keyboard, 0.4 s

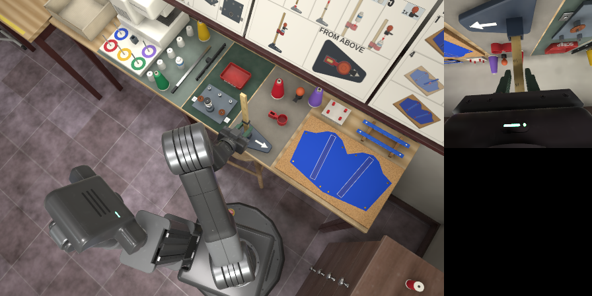R -34 1123 442, 49 50 71, -82 0 57, 30. Base. Camera 1255, -11 95 30, 99 11 0

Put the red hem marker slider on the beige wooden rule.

> a21 r7 s30 j1
